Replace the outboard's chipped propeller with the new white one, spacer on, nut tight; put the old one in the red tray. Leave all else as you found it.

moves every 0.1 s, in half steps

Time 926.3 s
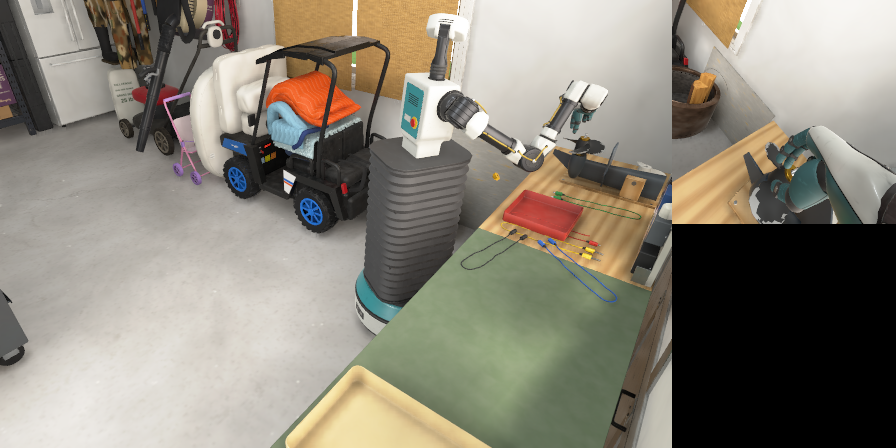C534 R748679695507599514533484593024t515528624i523566625m506567625r490541563l479540557e688693654

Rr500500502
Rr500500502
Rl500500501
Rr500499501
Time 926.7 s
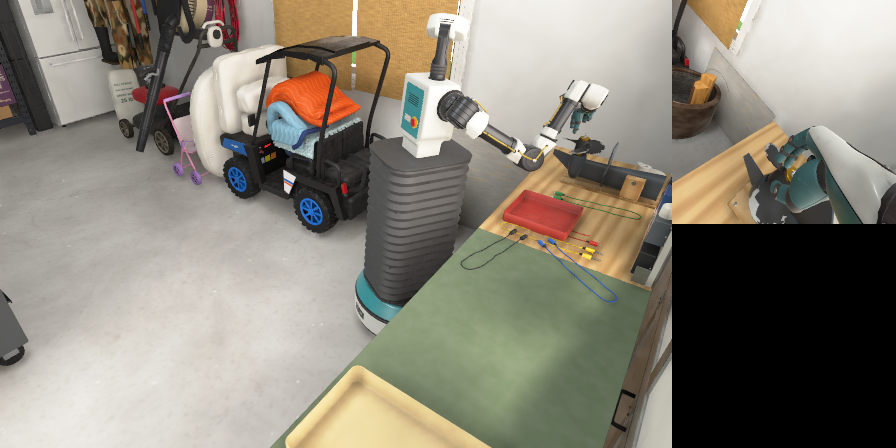C534 R749679695506599514532484593025t515527624i524567625m506567625r490541565l478540559e688693654

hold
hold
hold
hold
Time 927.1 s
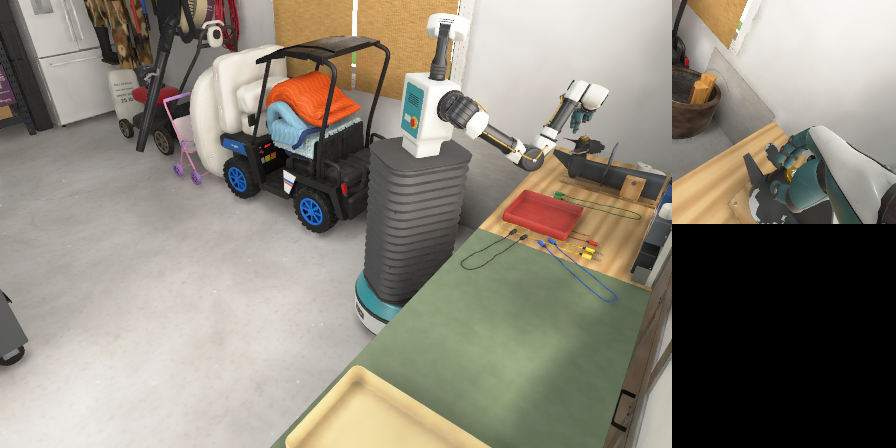C534 R749679695506599514532484593025t515527624i524567625m506567625r490540566l478540559e688693654

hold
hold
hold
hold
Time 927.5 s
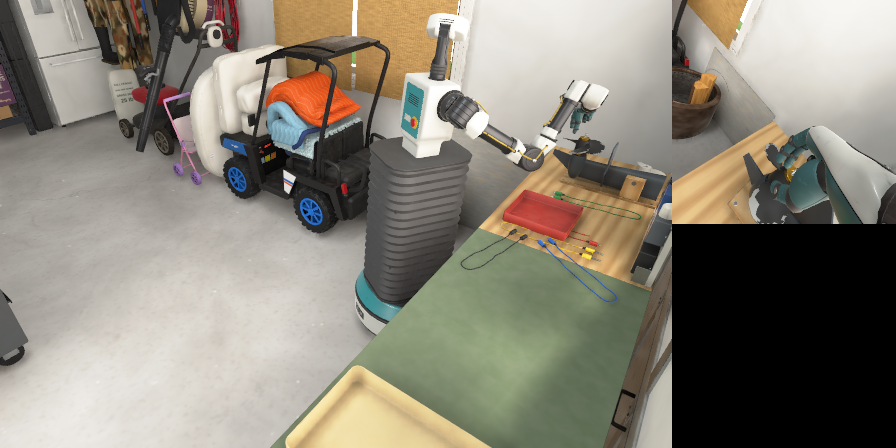C534 R749679695506599514532484593025t515527624i524567625m506567625r490540566l478540559e688693654

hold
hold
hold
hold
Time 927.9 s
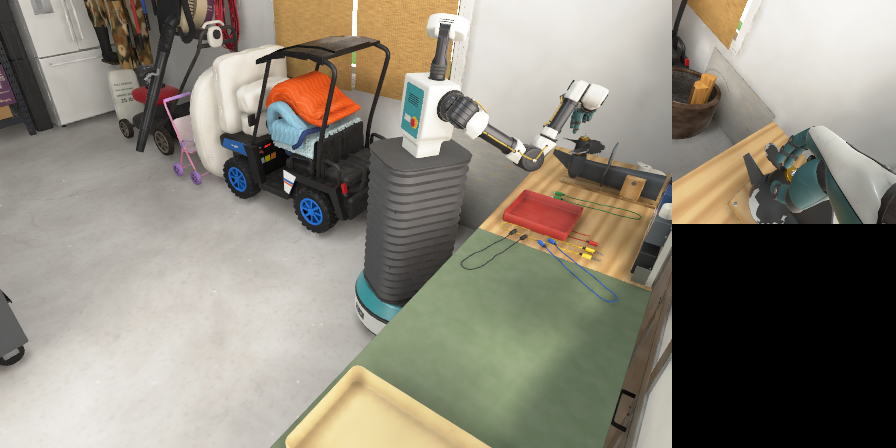C534 R749679695506599514532484593025t515527624i524567625m506567625r490540566l478540559e688693654

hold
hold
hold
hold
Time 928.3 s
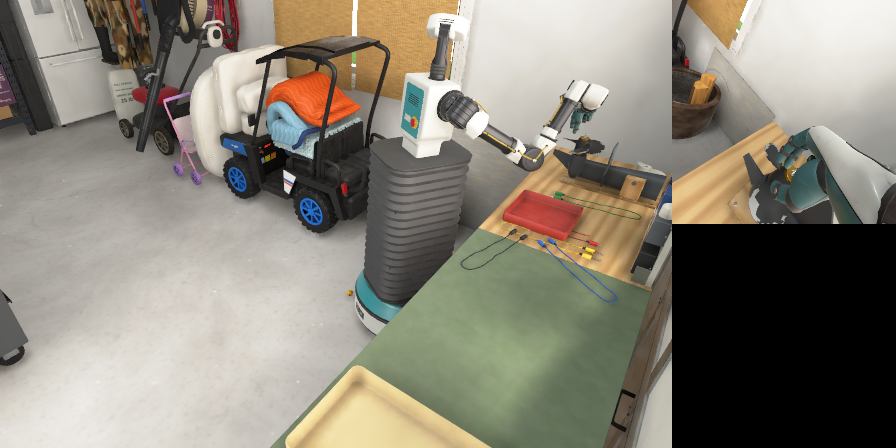C534 R749679695506599514532484593025t515527624i524567625m506567625r490540566l478540559e688693654

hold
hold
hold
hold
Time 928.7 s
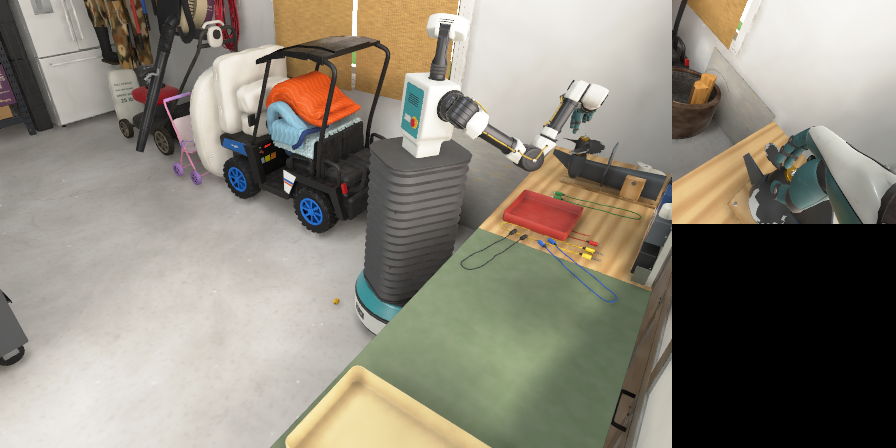C534 R749679695506599514532484593025t515527624i524567625m506567625r490540566l478540559e688693654

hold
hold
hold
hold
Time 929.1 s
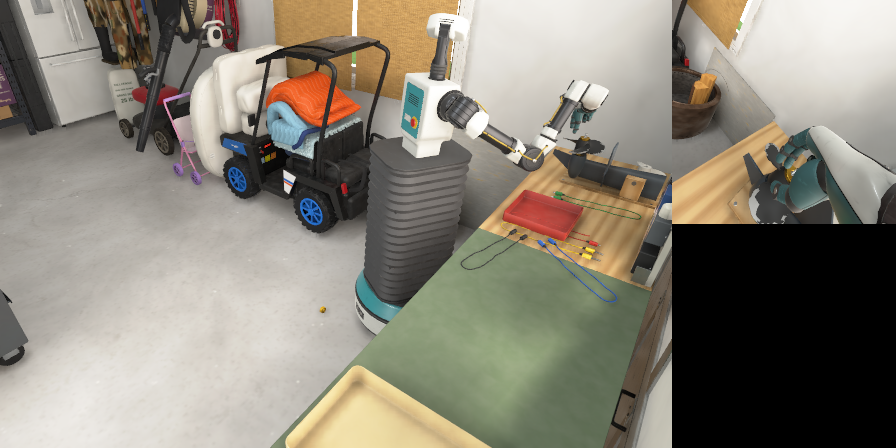C534 R749679695506599514532484593025t515527624i524567625m506567625r490540566l478540559e688693654

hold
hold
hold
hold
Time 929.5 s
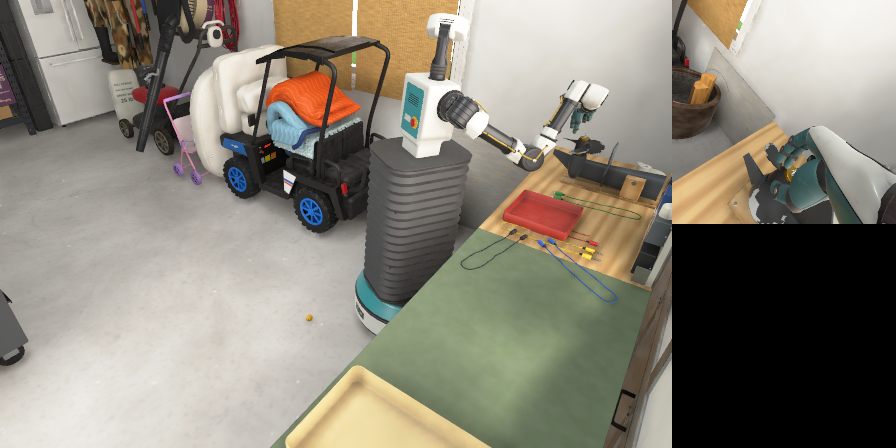C534 R749679695506599514532484593025t515527624i524567625m506567625r490540566l478540559e688693654

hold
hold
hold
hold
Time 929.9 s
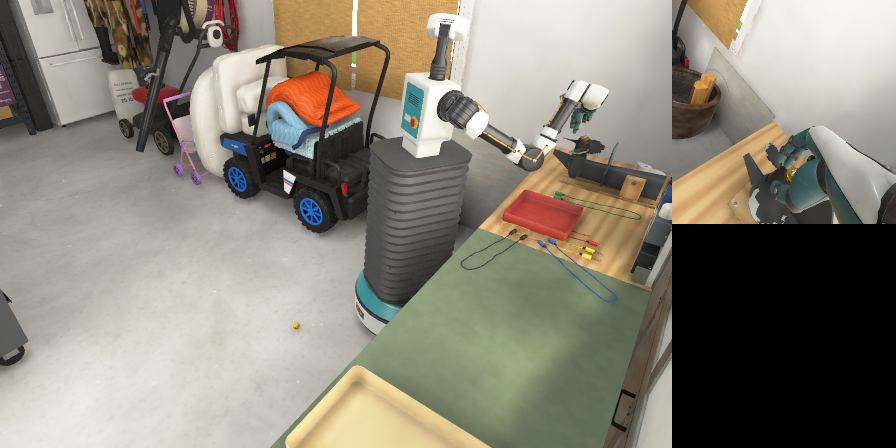C534 R749679695506599514532484593025t515527624i524567625m506567625r490540566l478540559e688693654

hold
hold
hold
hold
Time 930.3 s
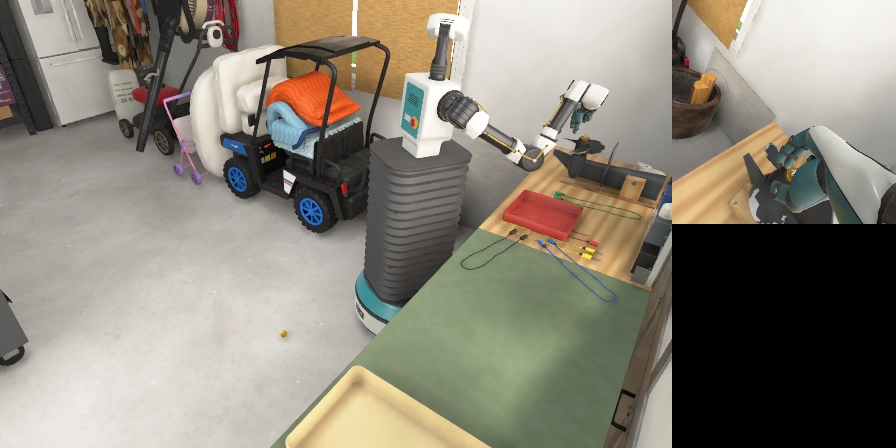C534 R749679695506599514532484593025t515527624i524567625m506567625r490540566l478540559e688693654

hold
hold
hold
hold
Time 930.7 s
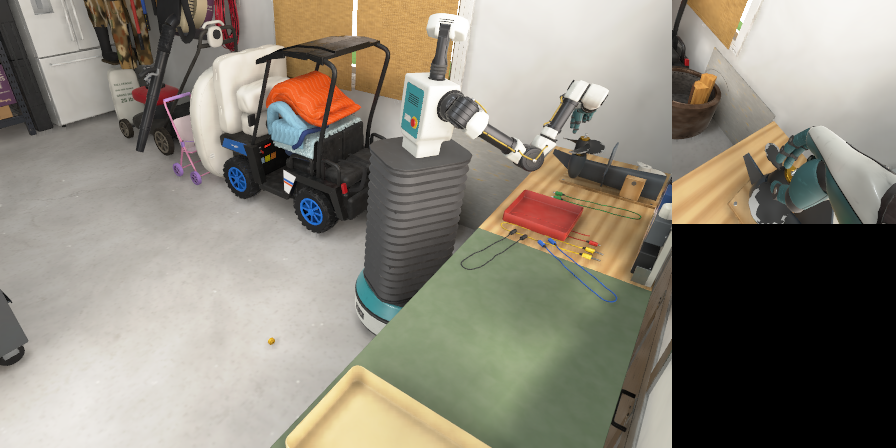C534 R749679695506599514532484593025t515527624i524567625m506567625r490540566l478540559e688693654

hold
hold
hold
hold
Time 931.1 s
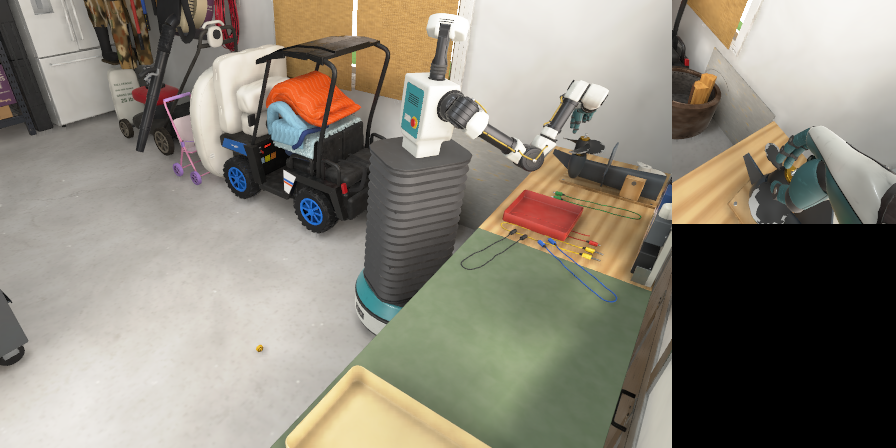C534 R749679695506599514532484593025t515527624i524567625m506567625r490540566l478540559e688693654

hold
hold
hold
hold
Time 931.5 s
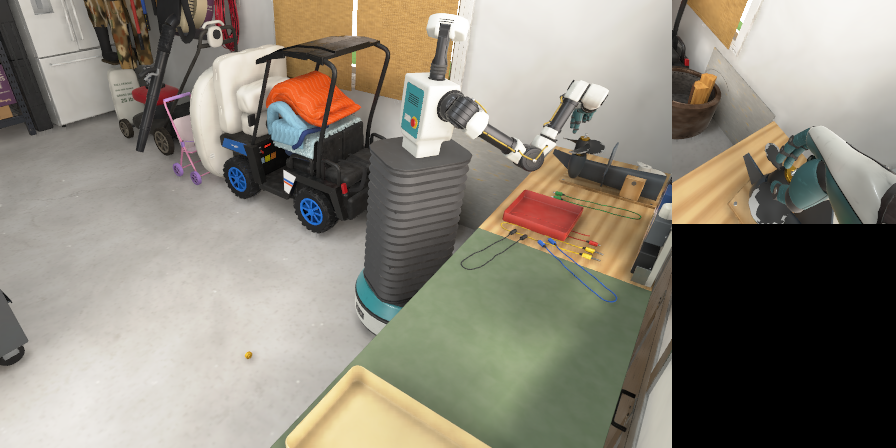C534 R749679695506599514532484593025t515527624i524567625m506567625r490540566l478540559e688693654

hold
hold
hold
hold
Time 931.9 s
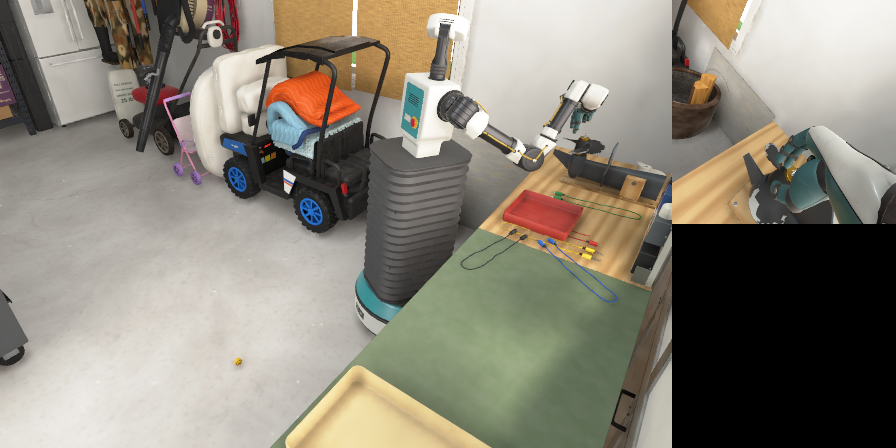C534 R749679695506599514532484593025t515527624i524567625m506567625r490540566l478540559e688693654

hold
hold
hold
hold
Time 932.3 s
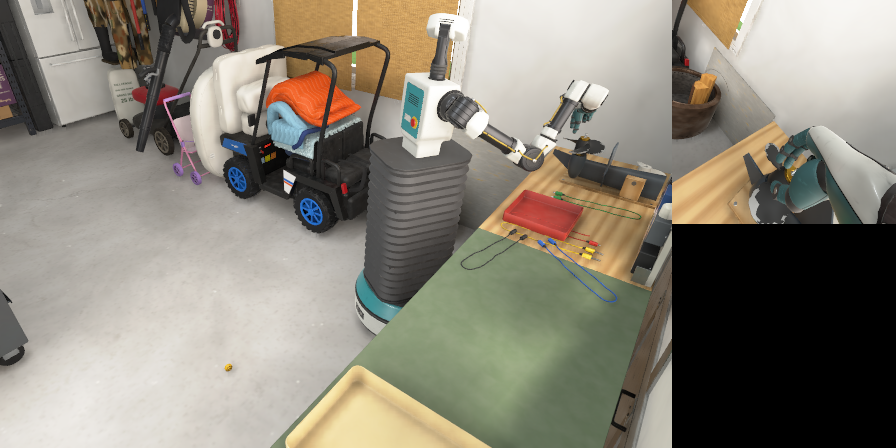C534 R749679695506599514532484593025t515527624i524567625m506567625r490540566l478540559e688693654

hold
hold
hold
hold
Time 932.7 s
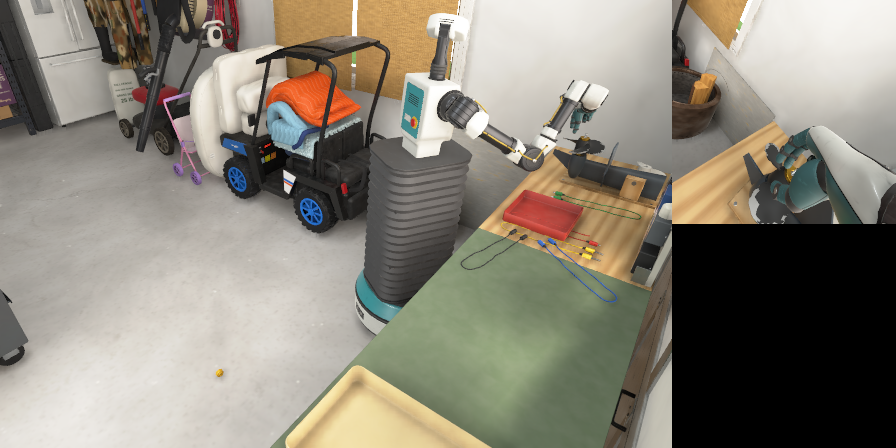C534 R749679695506599514532484593025t515527624i524567625m506567625r490540566l478540559e688693654

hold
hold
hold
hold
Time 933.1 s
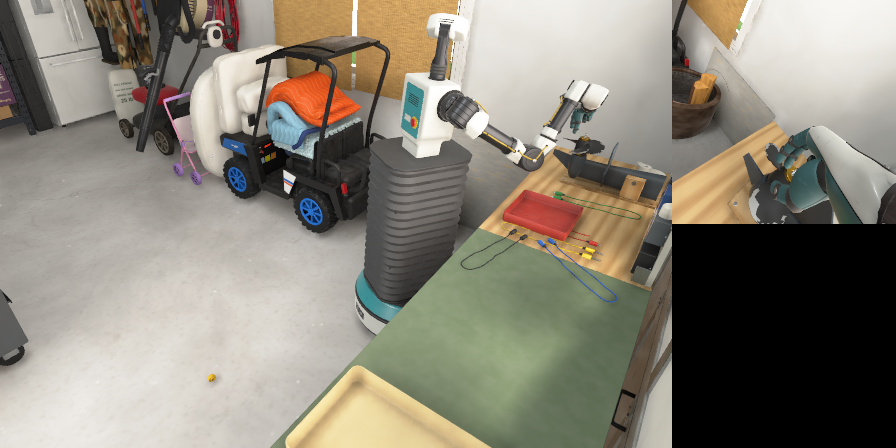C534 R749679695506599514532484593025t515527624i524567625m506567625r490540566l478540559e688693654

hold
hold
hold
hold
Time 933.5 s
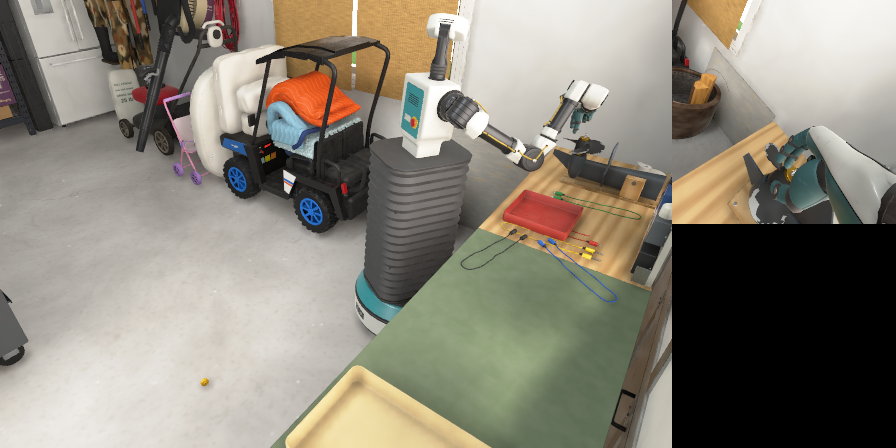C534 R749679695506599514532484593025t515527624i524567625m506567625r490540566l478540559e688693654

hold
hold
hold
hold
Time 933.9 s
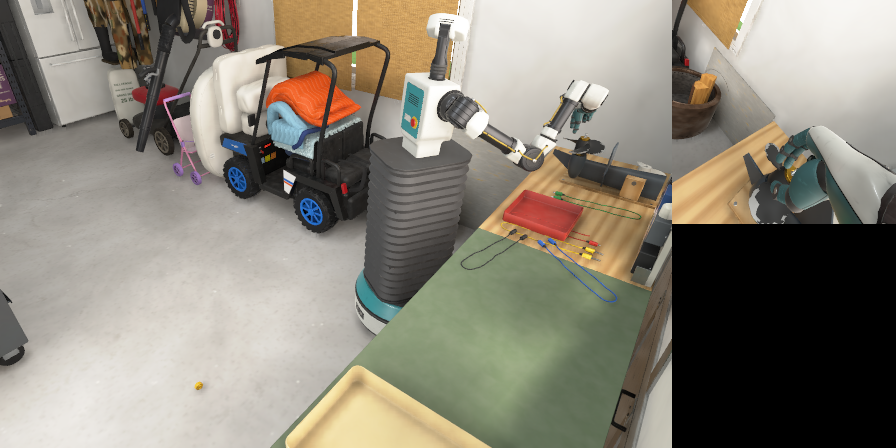C534 R749679695506599514532484593025t515527624i524567625m506567625r490540566l478540559e688693654

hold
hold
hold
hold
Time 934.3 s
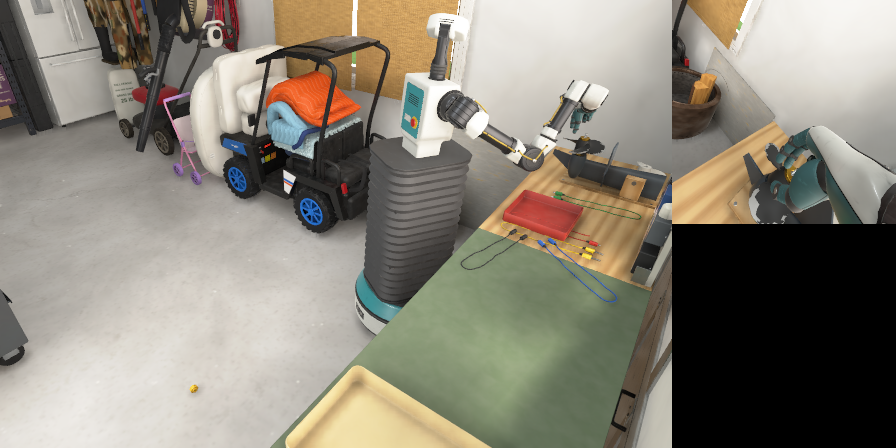C534 R749679695506599514532484593025t515527624i524567625m506567625r490540566l478540559e688693654

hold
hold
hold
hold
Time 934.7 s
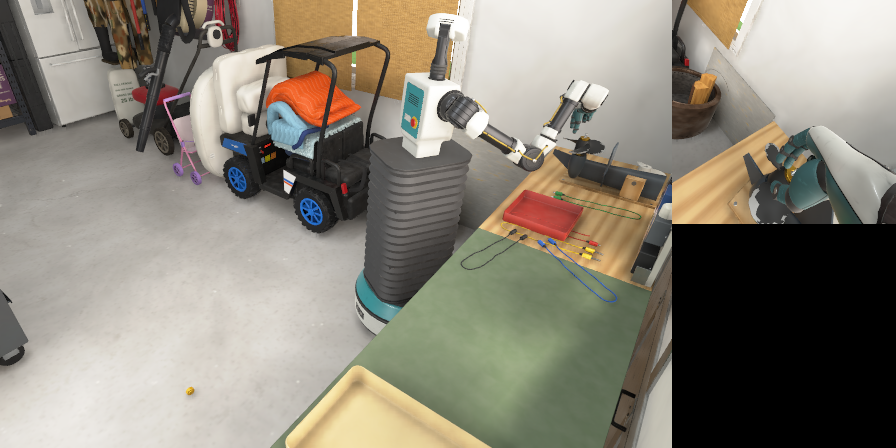C534 R749679695506599514532484593025t515527624i524567625m506567625r490540566l478540559e688693654

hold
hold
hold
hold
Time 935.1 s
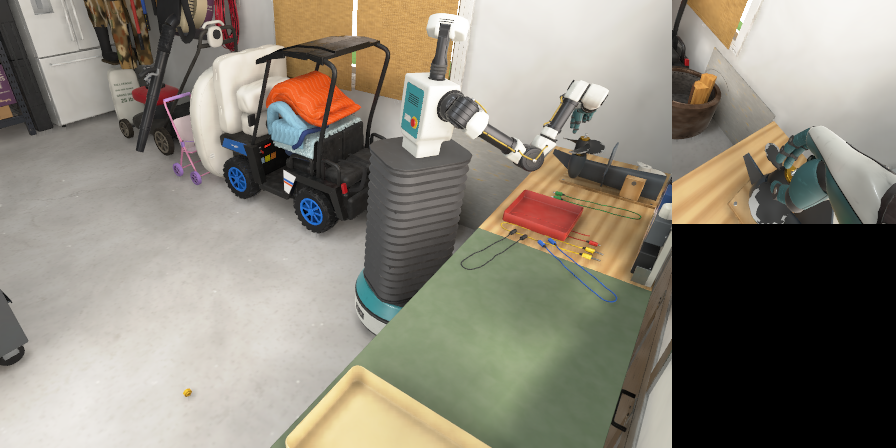C534 R749679695506599514532484593025t515527624i524567625m506567625r490540566l478540559e688693654

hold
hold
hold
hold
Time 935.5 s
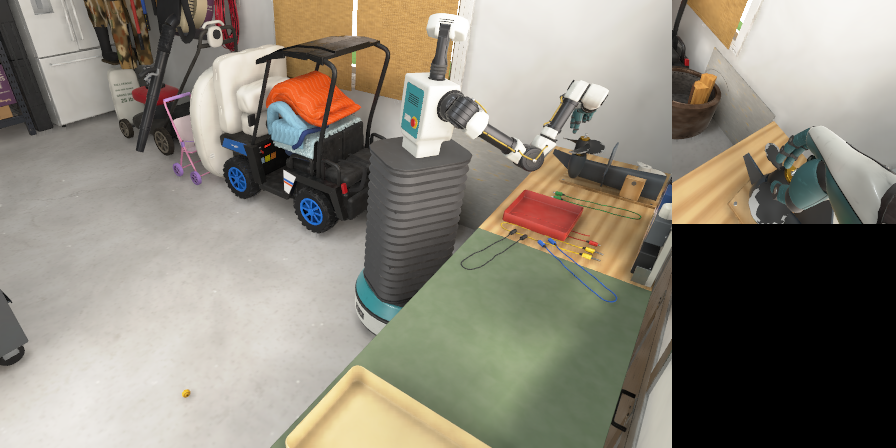C534 R749679695506599514532484593025t515527624i524567625m506567625r490540566l478540559e688693654

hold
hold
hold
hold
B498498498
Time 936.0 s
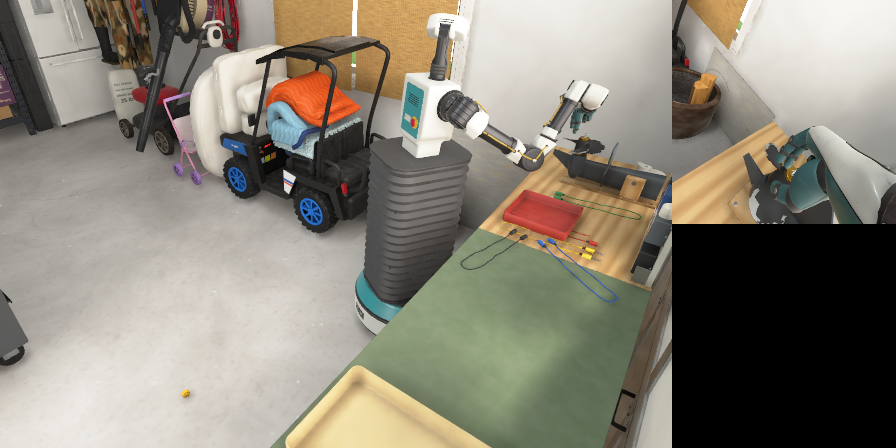C534 R749679695506599514532484593025t515527624i524567625m506567625r490540566l478540559e688693654

B496496495
B494494492
B493493489
B491491487
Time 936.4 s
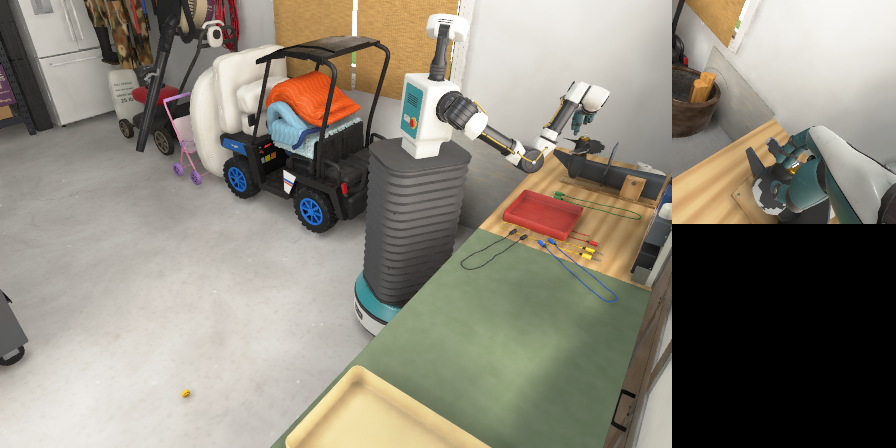C534 R747679689506599514534484593025t515527624i524567625m506567625r490540566l478540559e686693649

B489489484
B487486482
R496496501 B485485479
B483483477
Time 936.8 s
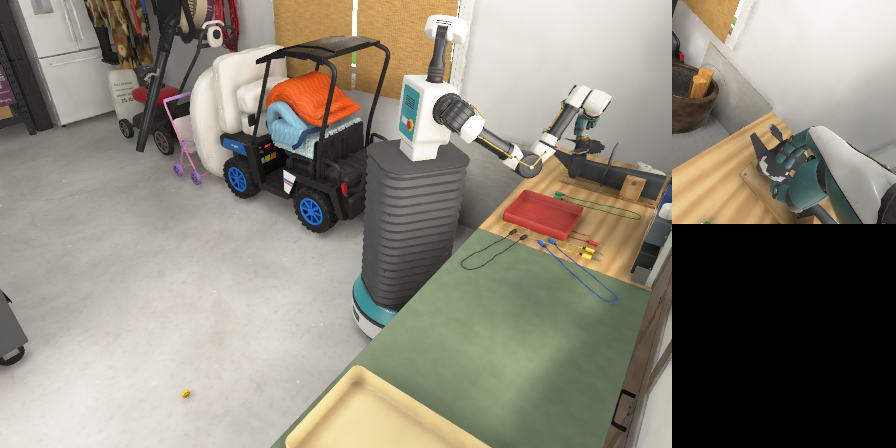C534 R744679675507599514539484591025t515527624i524567625m506567625r490540566l478540559e680693638

B481482474
B480480472
B478479470
B477477468
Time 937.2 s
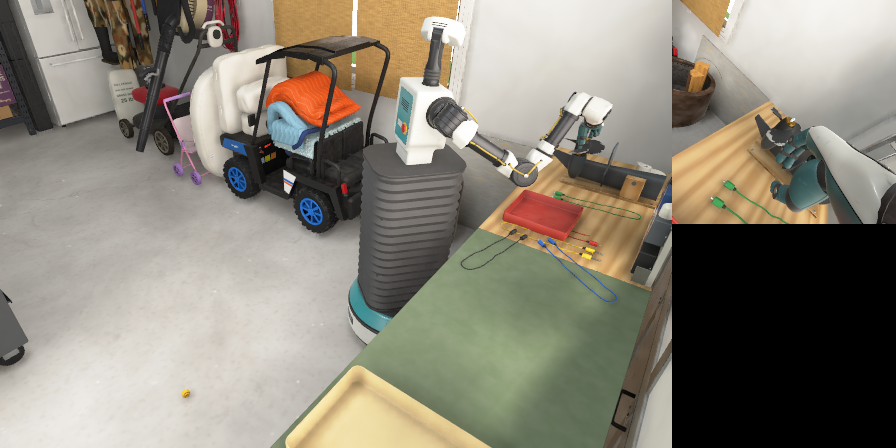C534 R737679655508599513545484588025t515527624i524567625m506567625r490540566l478540559e669693621

B475476465
B474475464
B472473462
B471471459
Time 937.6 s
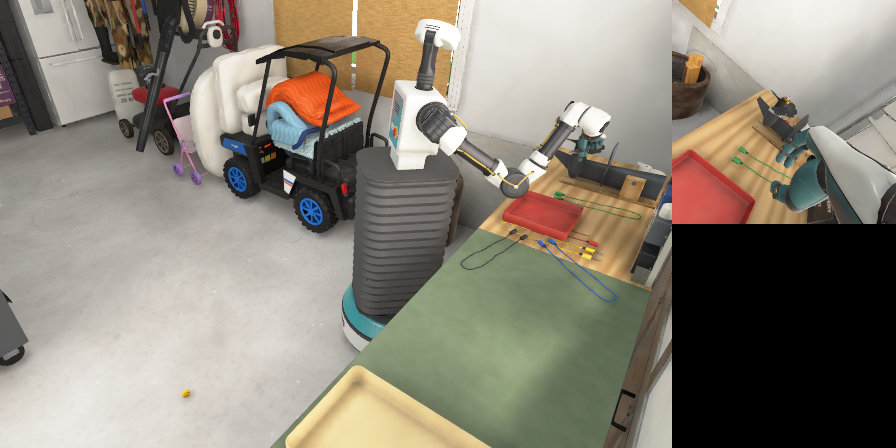C534 R723679624510599512555485582025t515527624i524567625m506567625r490540566l478540559e654693600

B470471458
B468470456
B466469455
B465467453
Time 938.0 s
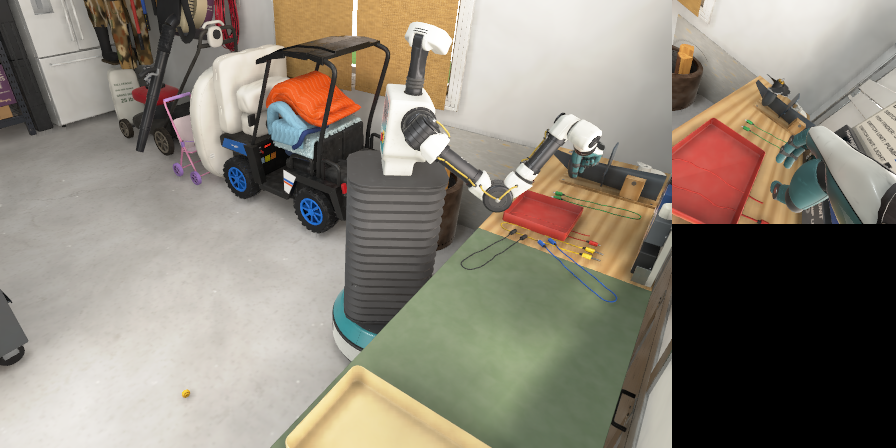C534 R704679592511599511565484574025t515527624i524567625m506567625r490540566l478540559e632693577

B465466452
B465466451
B463465450
B462465449
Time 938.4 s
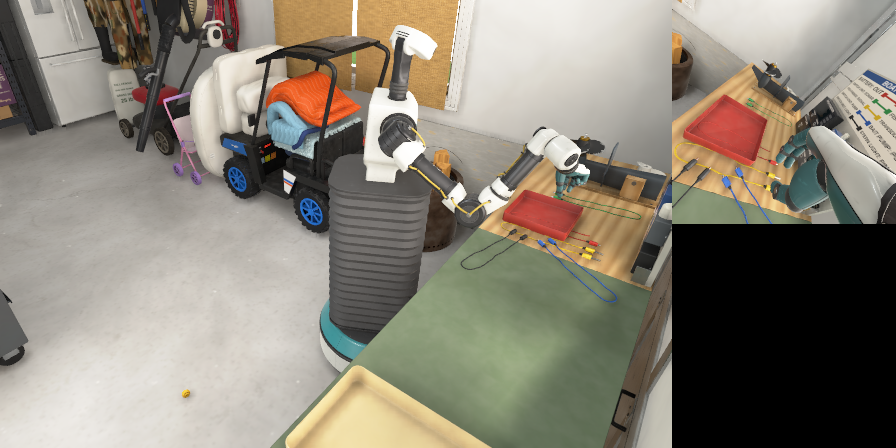C534 R678679558513599509575484564025t515527624i524567625m506567625r490540566l478540559e605693554

B461464447
B461463446
B461463446
B460462446
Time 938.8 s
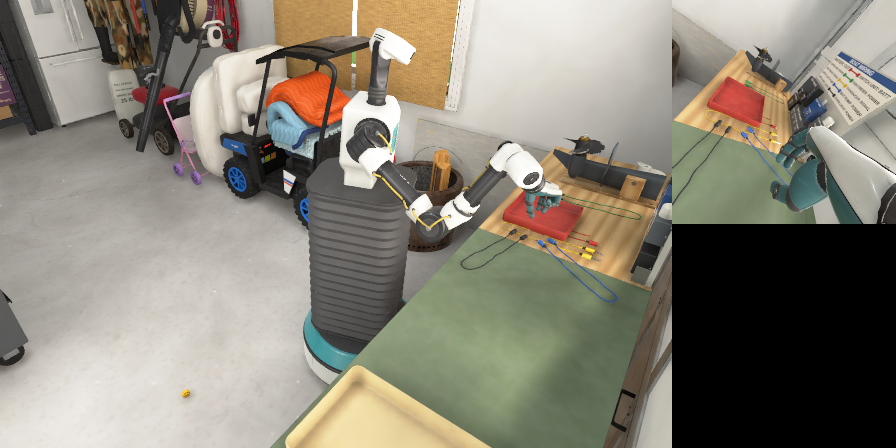C534 R644679527514599507584484551025t515527624i524567625m506567625r490540566l478540559e571693534

B460462446
B459462445
B459462444
B459462445
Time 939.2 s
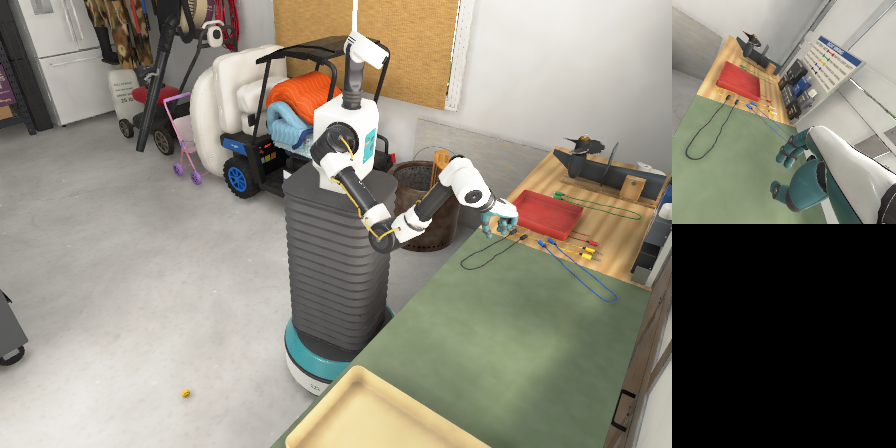C534 R605679501515599505592484537025t515527624i524567625m506567625r490540566l478540559e534693520

B459461444
B460462445
B460463445
B460463446
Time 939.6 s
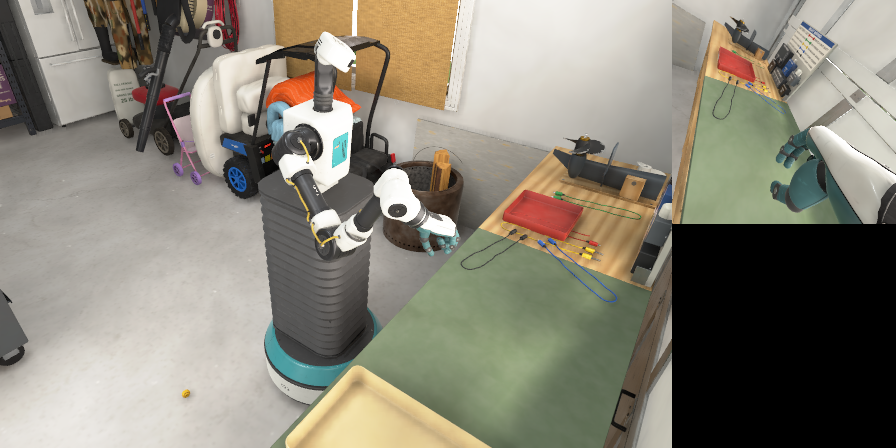C534 R562679481515599502596484522025t515527624i524567625m506567625r490540566l478540559e495693511

B460463446
B461463447
B462464448
B462464449
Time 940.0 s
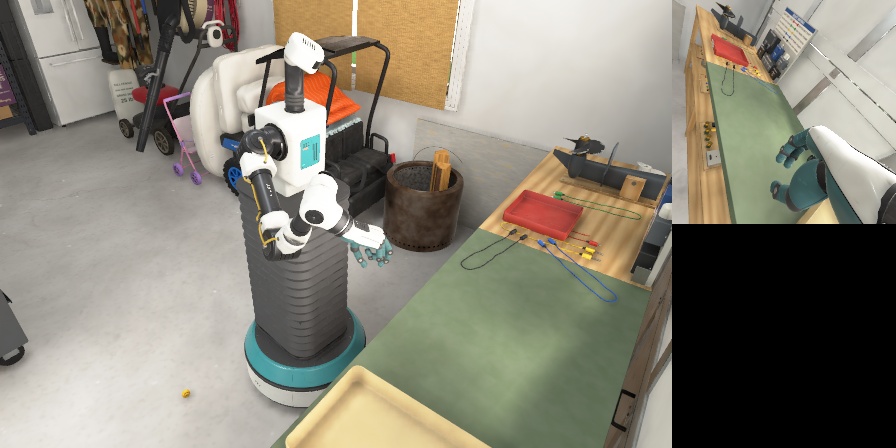C534 R517679469516599500599484506025t515527624i524567625m506567625r490540566l478540559e456693509

B463465450
B464466451
B465467452
B466468454
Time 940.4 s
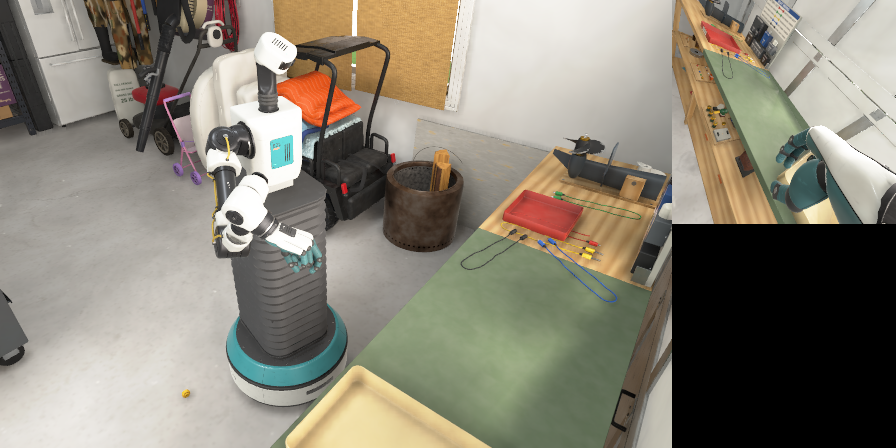C534 R475679464515599498598484492025t515527624i524567625m506567625r490540566l478540559e421693513

B468470456
B469470457
B470471459
B471472461
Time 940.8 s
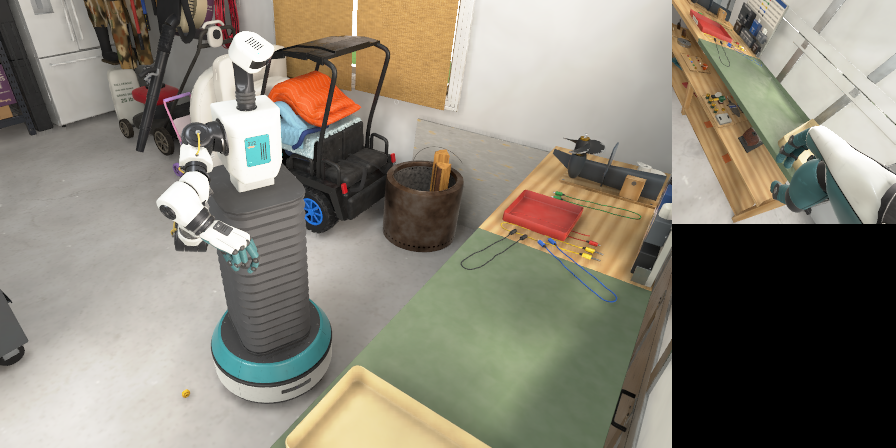C534 R439679465515599496597484480025t515527624i524567625m506567625r490540566l478540559e391693520

B473474462
B475476465
B476477467
B478478469
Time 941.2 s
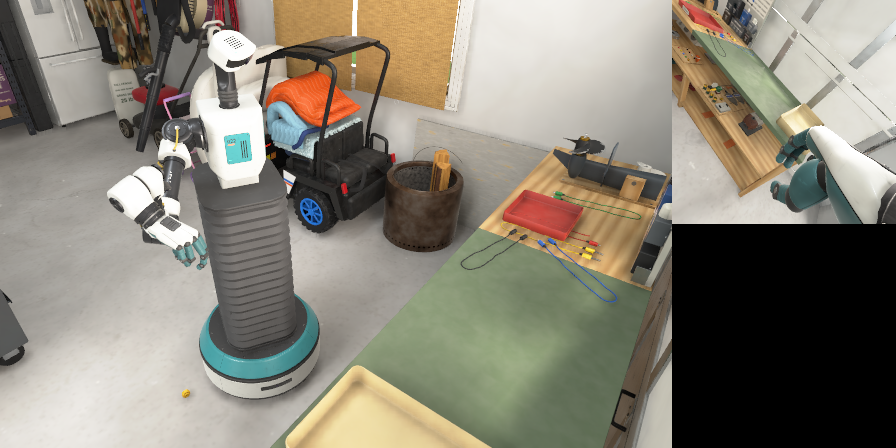C534 R411679469515599494594484470025t515527624i524567625m506567625r490540566l478540559e366693529

B479479471
B481481473
B482483476
B484485478
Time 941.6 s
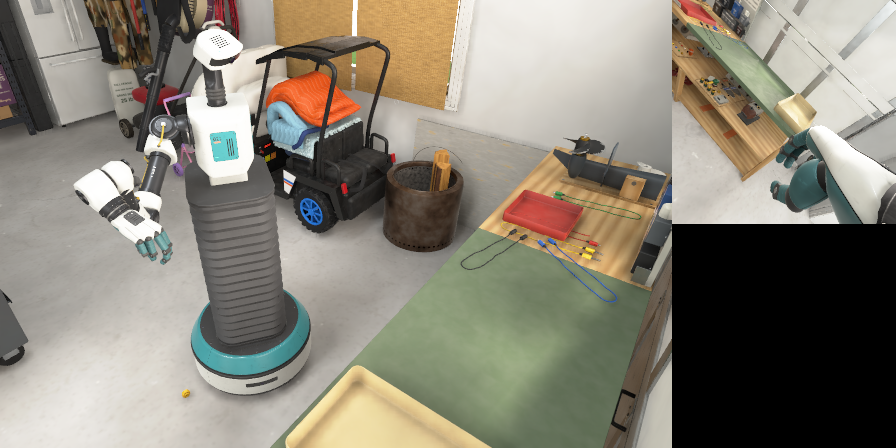C534 R385679475514599493591484462025t515527624i524567625m506567625r490540566l478540559e348693538

B486486481
B488488483
B490490486
B492492488
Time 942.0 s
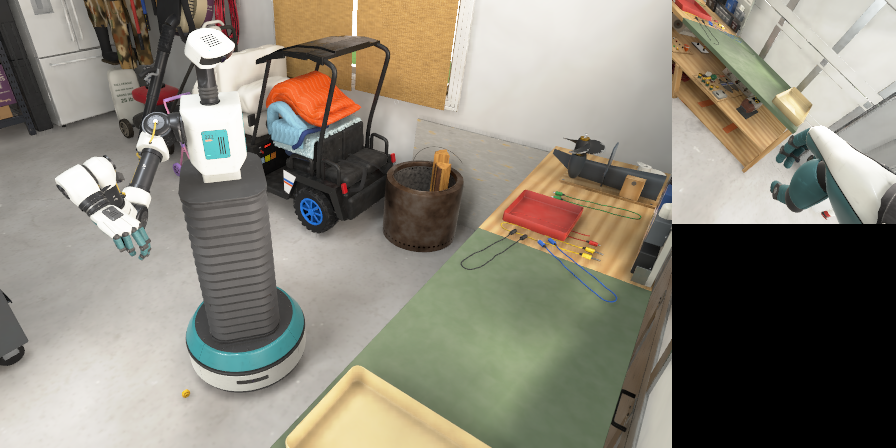C534 R370679479514599492589484457025t515527624i524567625m506567625r490540566l478540559e337693544

B494493491
B496495494
B497497496
hold
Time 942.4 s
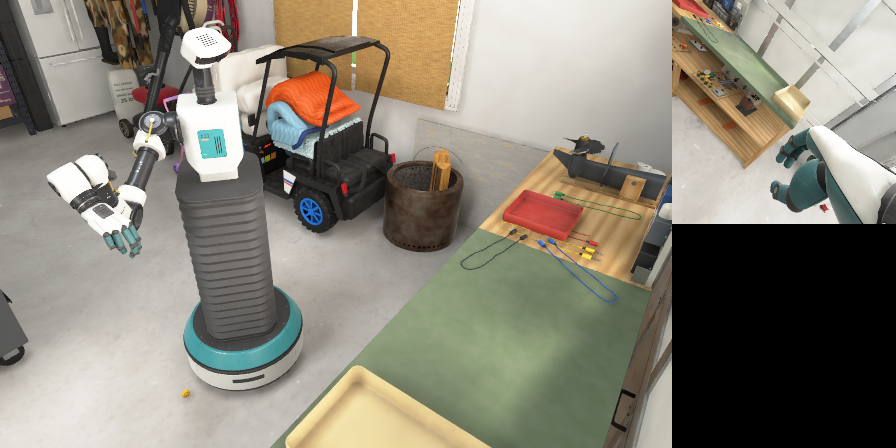C534 R365679481514599492588484456025t515527624i524567625m506567625r490540566l478540559e333693547

hold
hold
hold
hold
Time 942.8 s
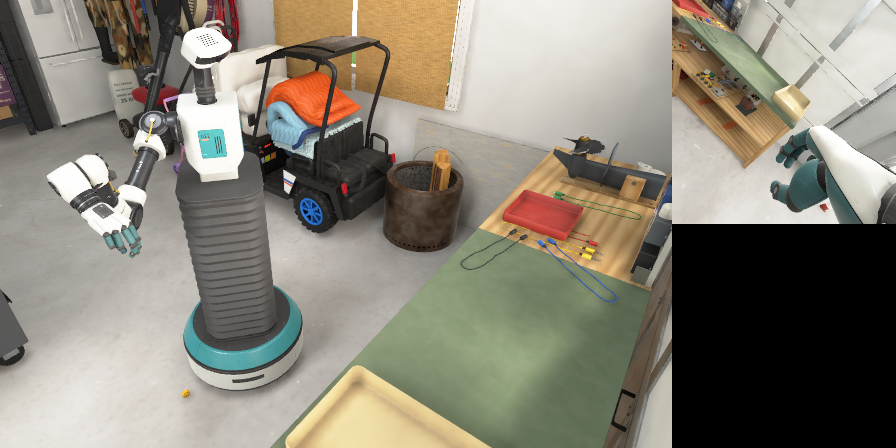C534 R365679481513599492588484455025t515527624i524567625m506567625r490540566l478540559e332693547

hold
R503500503
R503506503e497510500
R503516503e496520498
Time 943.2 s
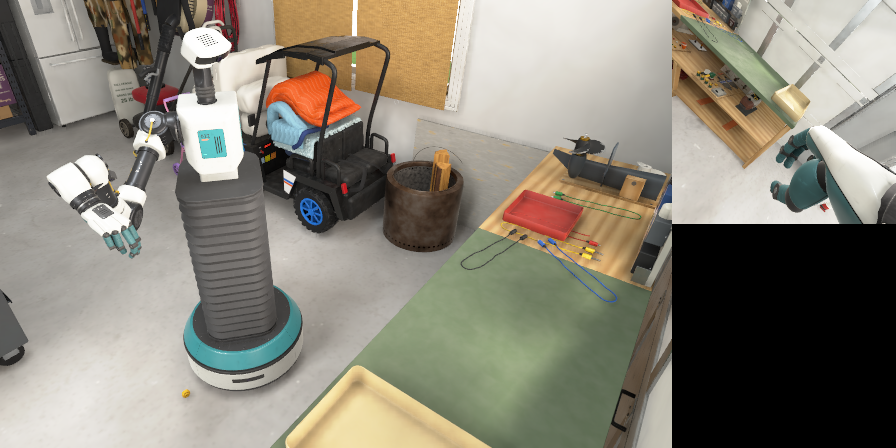C534 R365679481513599492588484455025t515527624i524567625m506567625r490540566l478540559e332693547

R501528502e495532494
R501534502e495540494
R501542502e494548492
R501548502500500500500e492554494
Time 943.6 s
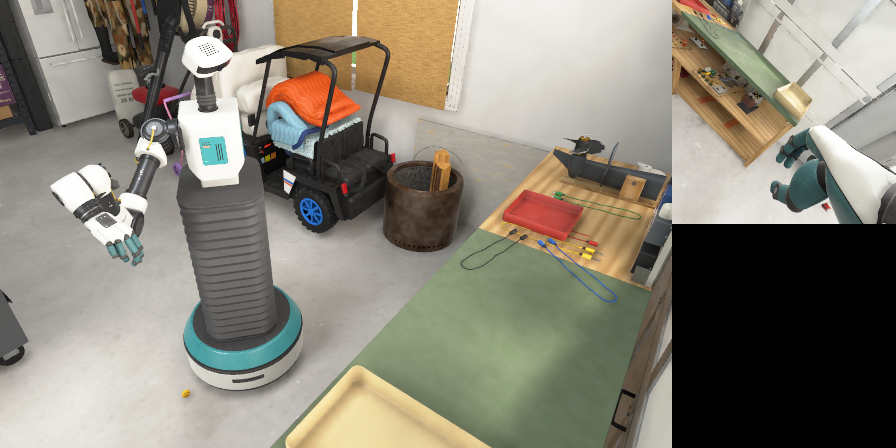C534 R365687481513599492588485455025t515527624i524567625m506567625r490540566l478540559e331701546

R501558502e492560496
R503554503e491558495
R503548503e491554492
R503542503500500500500e491552489
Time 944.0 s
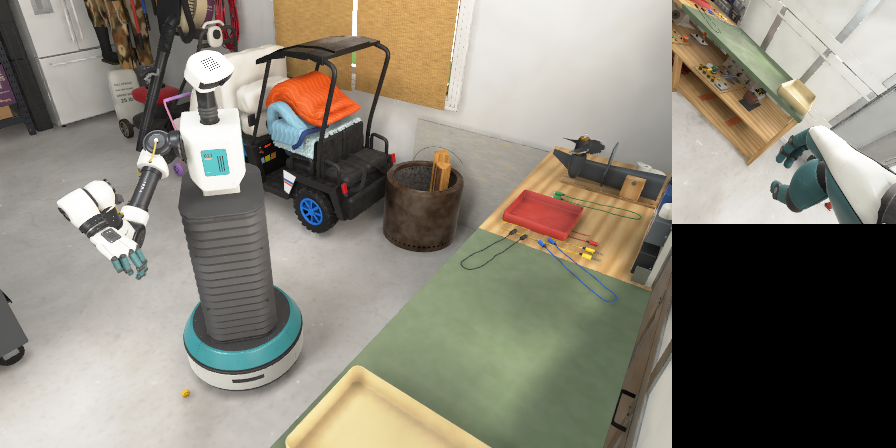C534 R365698481513599492588485455025t515527624i524567625m506567625r490540566l478540559e330713545

R501544502e491552489
R501546502e490554490
R501546502e490554490
R501544502e488554489
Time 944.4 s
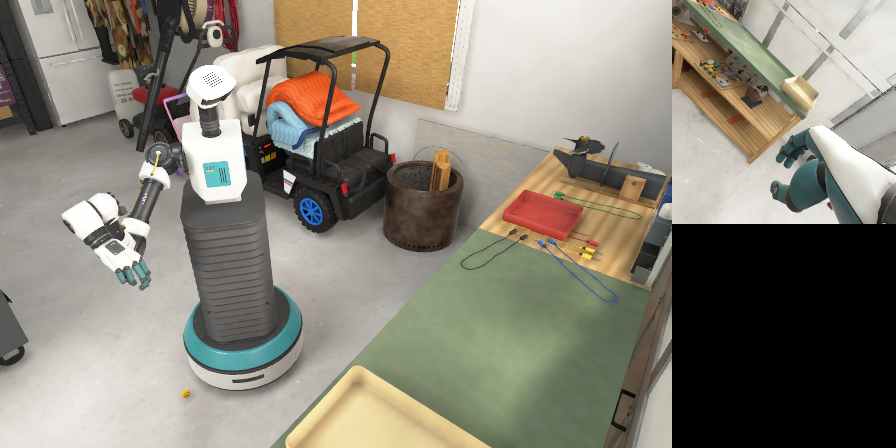C534 R365706481513599493588485455025t515527624i524567625m506567625r490540566l478540559e329723544

R501544502e488554489
R503542503e490552488
R503546503503500500500e488554489
R503544503e487554487
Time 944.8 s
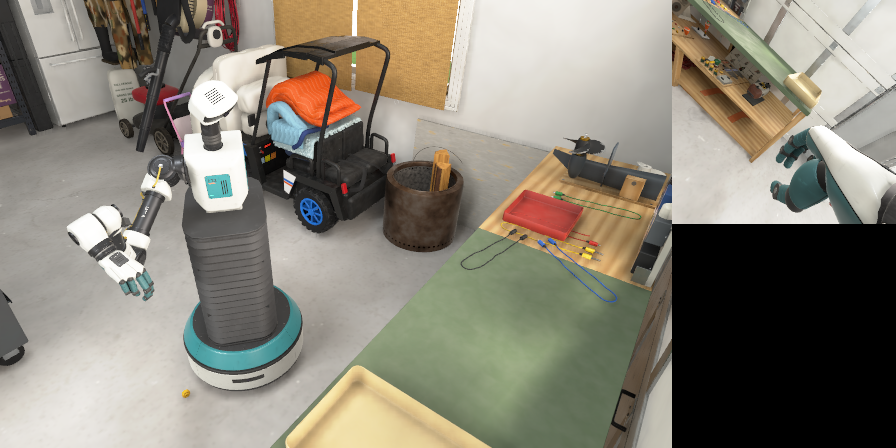C534 R365717481513599493588485455025t515527624i524567625m506567625r490540566l478540559e327734542

R501546502e486556489
R501544502e484554487
R501544502e483556488
R501542502e484554487
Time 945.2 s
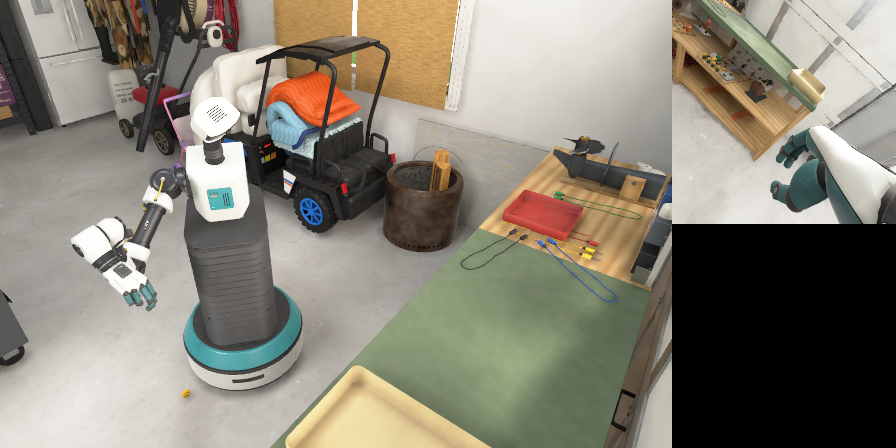C534 R365727481513599494588485455025t515527624i524567625m506567625r490540566l478540559e324745539

R501544504e483554488
R503540503e483552485
R501540502e483552485
R501542502e483552485
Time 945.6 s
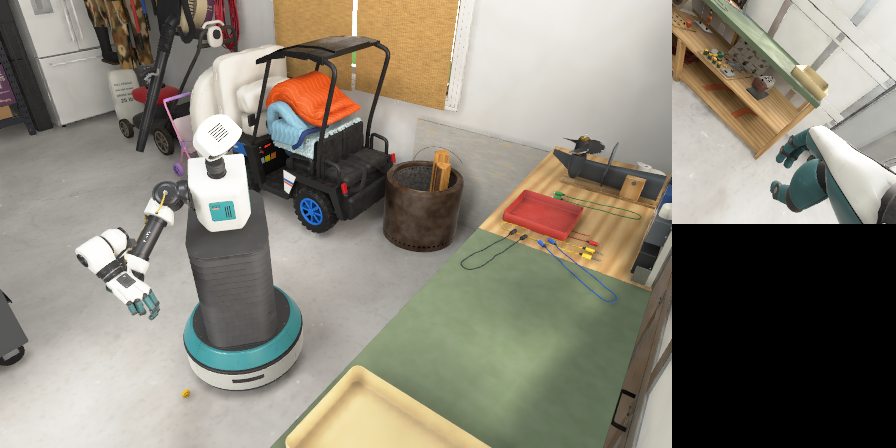C534 R365734481513599494588485455025t515527624i524567625m506567625r490540566l478540559e321755536

R501540502e481552487
R501542504e480552488
R501538504e480550485
R500540503e477550485
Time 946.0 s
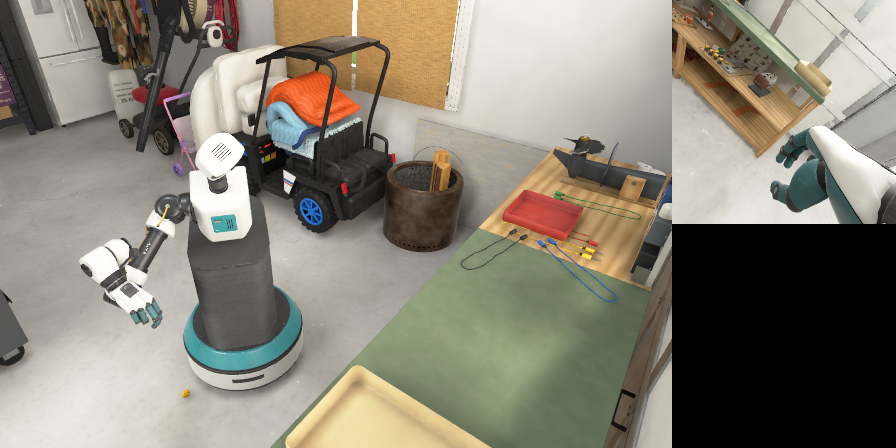C534 R365744481513599494588486455025t515527624i524567625m506567625r490540566l478540559e318765534

R501540502e479550484
R501540502e477550485
R501536504497500500500e477546485
R501528504e478542482
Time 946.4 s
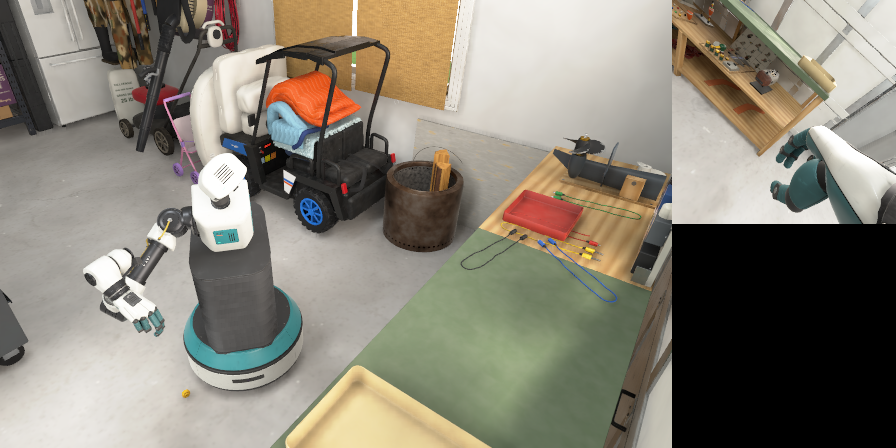C534 R365752481513599493588485455025t515527624i524567625m506567625r490540566l478540559e313774530

R501518504e482532481
R501510504e489520486
R501500504
R501494504
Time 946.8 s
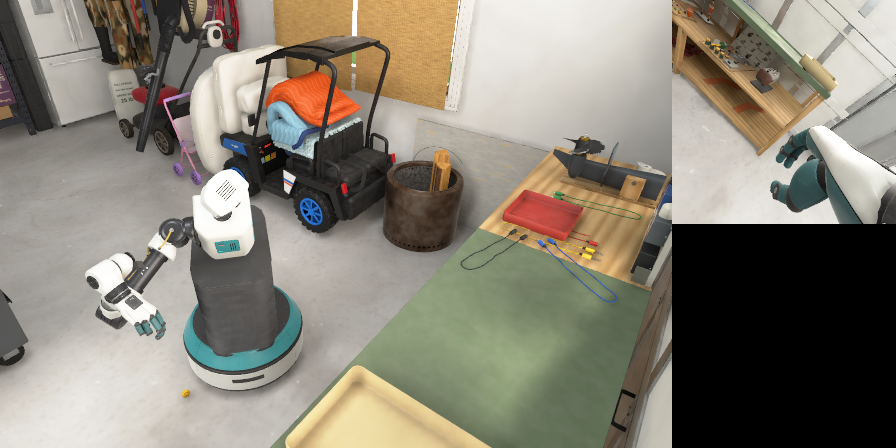C534 R365755481513599492588485455025t515527624i524567625m506567625r490540566l478540559e311778527

hold
R501502502500500500500
hold
hold
